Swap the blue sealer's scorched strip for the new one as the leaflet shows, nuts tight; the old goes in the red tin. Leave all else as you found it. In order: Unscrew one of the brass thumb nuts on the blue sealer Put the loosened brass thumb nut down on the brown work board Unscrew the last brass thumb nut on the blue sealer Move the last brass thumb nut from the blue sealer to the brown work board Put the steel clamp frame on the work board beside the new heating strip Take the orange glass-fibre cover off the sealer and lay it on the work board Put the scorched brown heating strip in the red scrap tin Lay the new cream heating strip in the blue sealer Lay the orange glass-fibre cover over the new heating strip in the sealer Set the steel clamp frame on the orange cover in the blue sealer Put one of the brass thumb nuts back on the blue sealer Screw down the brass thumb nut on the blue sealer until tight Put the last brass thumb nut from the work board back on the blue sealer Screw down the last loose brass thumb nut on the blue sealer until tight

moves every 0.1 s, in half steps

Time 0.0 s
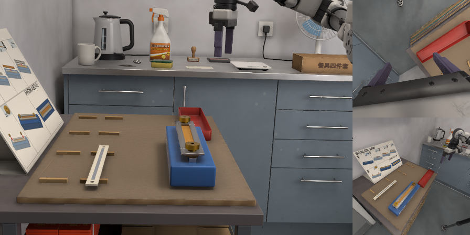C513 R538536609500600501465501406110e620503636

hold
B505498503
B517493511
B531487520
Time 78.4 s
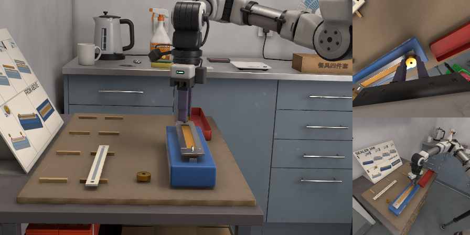C513 R508566526500600501516499599025e535502611

R500500500498384499500
R500500500498384499500
R500500500498384499500
R502500501498384499500
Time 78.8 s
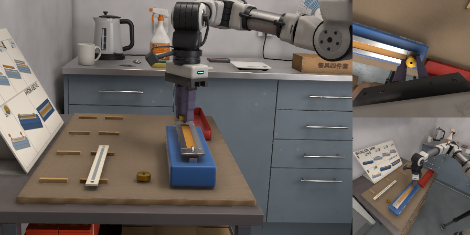C513 R508566526500600501438500578025e534506612

R502500501498384499500
R501500503498384499500
R499500502498384499500e499528504
R499500502498384499500
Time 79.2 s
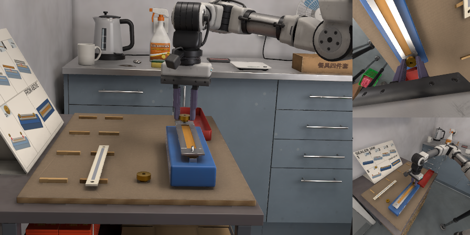C513 R508566526500600500400500506025e534510612

R499500502498384499500
R499500502500384500500
R499500502500384500500
R500500500500390500500
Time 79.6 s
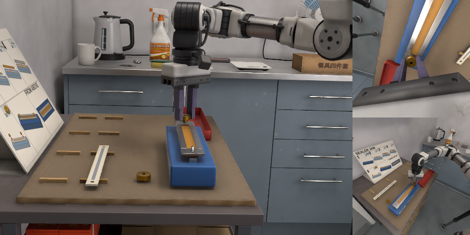C513 R508566526500600500429500430025e534513612

R500496500500430500500
R500494500500472500500
R500494500
hold
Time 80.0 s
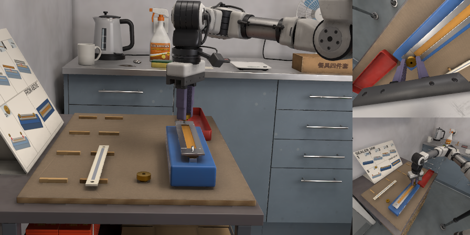C513 R508565526500600500454500411025e534513612

hold
hold
R500488500
R497480501500502500500
R481484500500514500500
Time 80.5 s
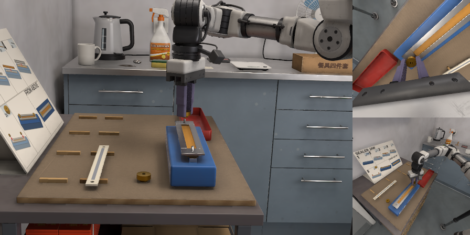C513 R508563526500600500453500411025e534512612

R465494499500526500500
R452500498500534500500
R446500498500538500500
R444500496500540500500e486506480
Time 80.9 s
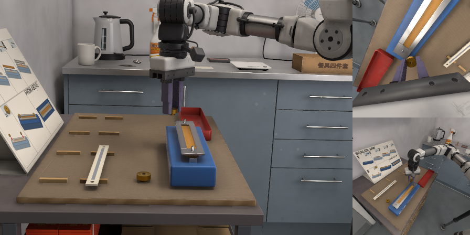C513 R499562526501600500435500424025e532511609

R446502497500540500500e487502481
R452508498500540500500e489504483
R458512499501540503500
R469522498501540503500
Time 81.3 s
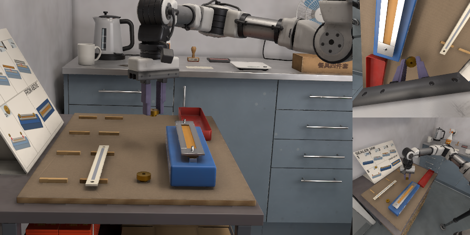C513 R489564526501600500416500446025e529512605

R475530498500540500500
R483540501500540500500
R491546501500538500500
R498550499500538500500
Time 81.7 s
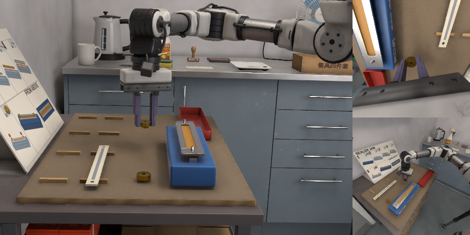C513 R485570525500600500405500469025e528515604

R501550498500536500500
R500542500500530500500
R502532501500522500500
R500522500
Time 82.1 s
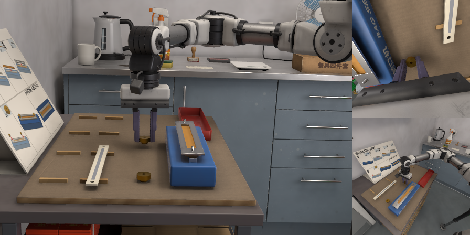C513 R485580525501600500400501494025e528519604

R500518500
R500510500
R500504500500500500515
hold
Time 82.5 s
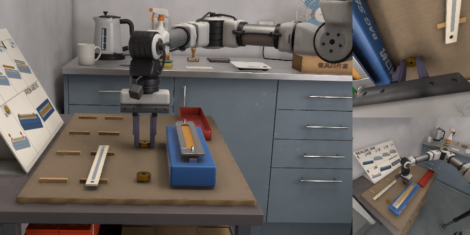C513 R485583525500600500400500495025e528520604

hold
hold
hold
hold
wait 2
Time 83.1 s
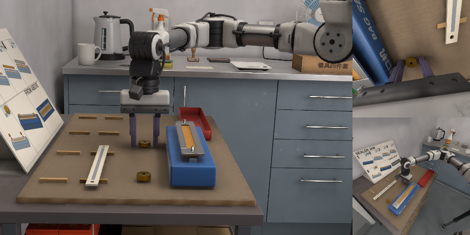C513 R485583525501600500400501496040e528520604

R500488500
R500472500500500500504
R500444500
R503422497500500500509
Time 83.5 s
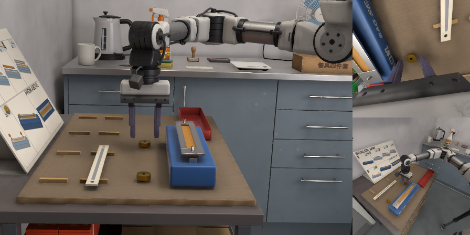C513 R485575525500600500400500496049e528517604

R513408481
R525408462500500500503
R541426440
R554448423500500500503
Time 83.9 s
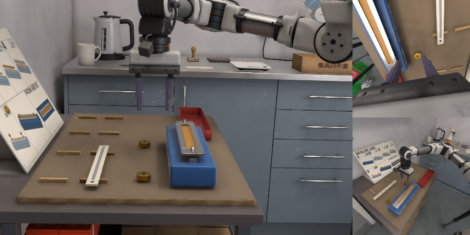C513 R490559518500600500400500496052e526508600

R561466413
R564472412e474482439
R561476415e475488437
R554478423500500500503
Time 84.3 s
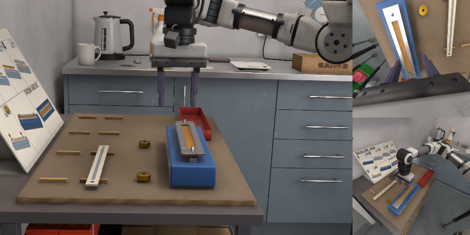C513 R504552498500600500400500495058e521503587

R541482442
R527490463
R512496483
hold
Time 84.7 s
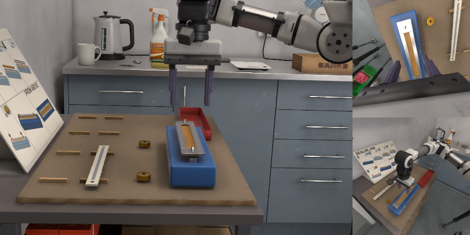C513 R509550491500600500400500496058e519501580

R500500500
hold
R500502500
R499518508
R500538519
R500556532
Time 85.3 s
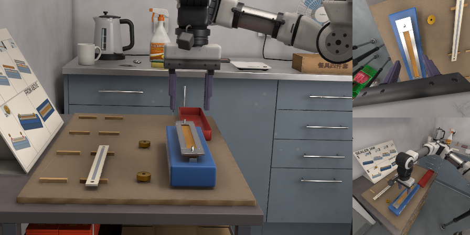C513 R509553492500600500400500496058e520503582

R501564534
R499560527
R501548515
R500538506
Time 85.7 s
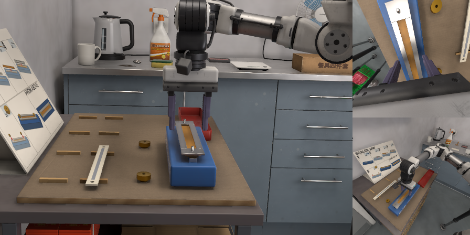C513 R509565498500600500400500496058e520509588

R501530503
R500516500
hold
hold
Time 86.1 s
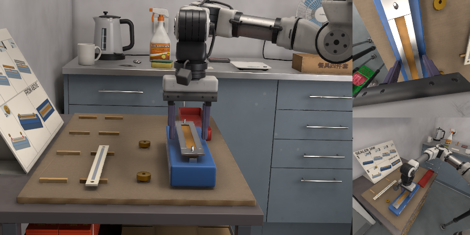C513 R509570499500600500400500496058e520511588

R500500500500500500482
hold
hold
hold
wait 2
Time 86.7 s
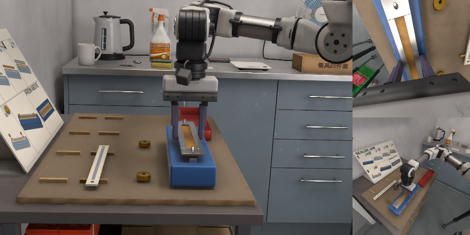C513 R509570499500600500400500496044e520511588

R500500500500500500494
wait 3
R500492500
R500482500
R500472500
R494468498
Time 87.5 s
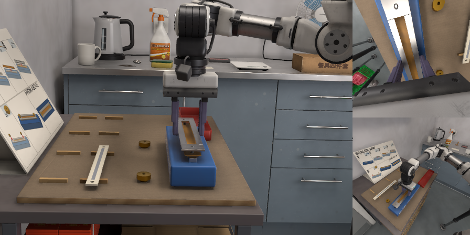C513 R509568499500600500400500496044e521509588

R470468494
R441474488
R413484483
R397494480
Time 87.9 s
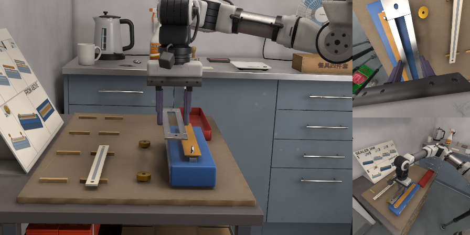C513 R498562497500600500400500496044e519507583

R391500480
R389502479
R389500479
R389500479
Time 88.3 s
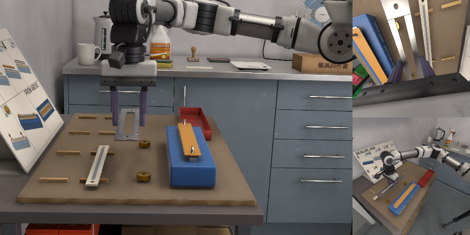C513 R475562492501600500400501495044e516508571

R389502479
R389506479
R397518480
R408536484501500503500
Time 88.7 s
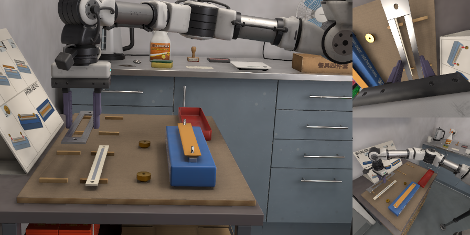C513 R453563488501600499400501496044e515511552

R440562490
R472582495
R492574499
R499554502
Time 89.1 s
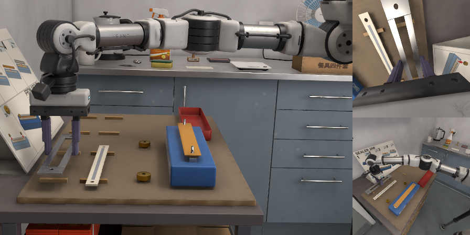C513 R444577486500600500400500496044e515519541

R502532501500500500500
R500522500
hold
R500510500500500500514
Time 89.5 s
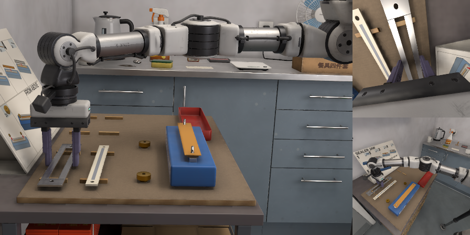C513 R444582486500600500400500496044e515521541

R500510500500500500512
hold
hold
R500504500
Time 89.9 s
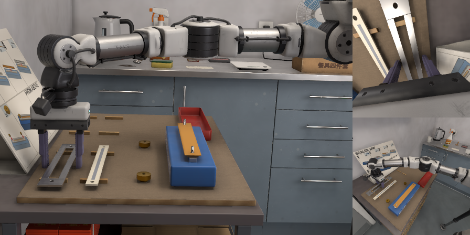C513 R444583486500600500400500496056e515521541

hold
hold
hold
R500488500
R500472500500500500503
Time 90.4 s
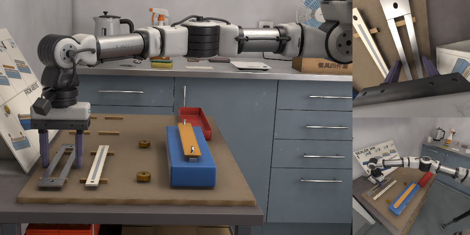C513 R444582486500600500400500496056e515521542

R500446500500500500503
R504424501500500500496
R523408501
R546410503501500498493
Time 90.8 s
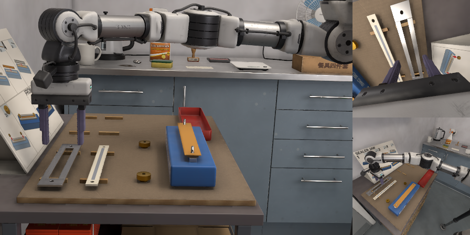C513 R446568486500600500400500496059e515514544

R575432504
R595456505500500500495
R607474509
R609482509e507490574
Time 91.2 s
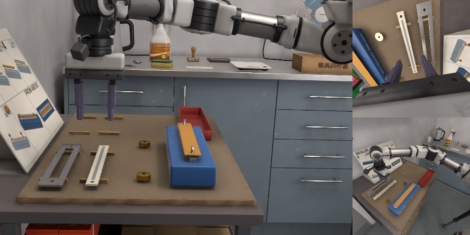C513 R461558487499600500400499495049e515506561

R609484508e509494562
R612486506
R612484506
R609484508499500497497
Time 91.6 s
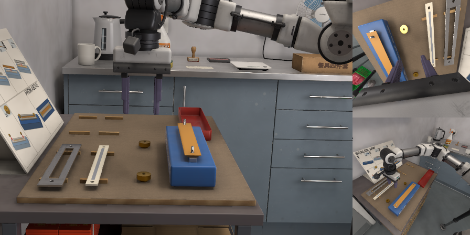C513 R487554490499600500400499495049e517504574

R603486507499500497507
R595488507
R573490504
R548494502
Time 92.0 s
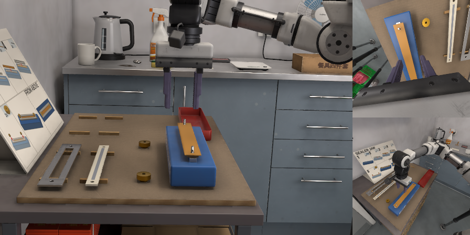C513 R506552491499600500400499495046e519501580

R523498499
hold
hold
hold
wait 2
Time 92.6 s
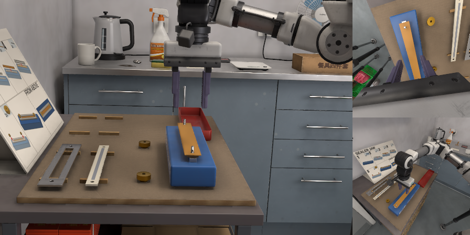C513 R509551491500600500400500495046e519501580

R499516508
R499536521
R500554532
R501564534
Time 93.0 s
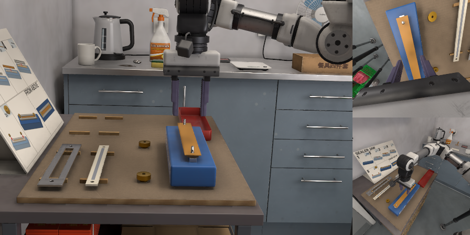C513 R509558495500600500400500495046e520504584

R500558525
R501546515
R500536506
R501530503
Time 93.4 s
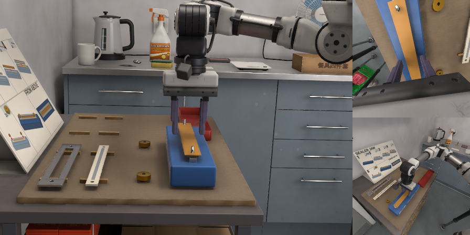C513 R509568499500600500400500495046e521509588

R501516498
R501506498
R500500500
R500500500500500500481
hold
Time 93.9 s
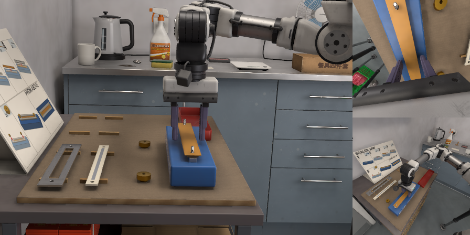C513 R509570499500600500400500495046e520510588

hold
hold
hold
hold
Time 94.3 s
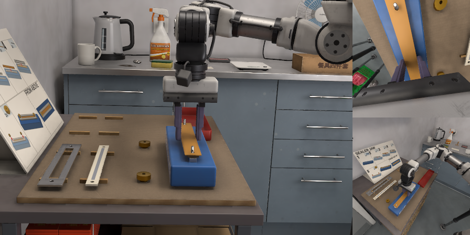C513 R509570499500600500400500495031e520510588

hold
R500500500500500500495
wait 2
R499492502
R499482502
R500472500e500496500
R497468503e501494503
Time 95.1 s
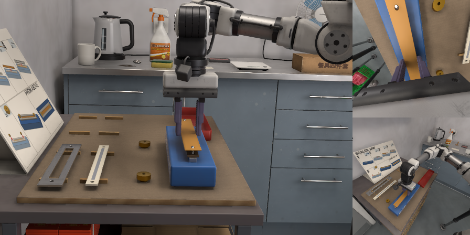C513 R509568499500600500400500495031e520509588

R483470524
R466476552
R450486574
R443496586
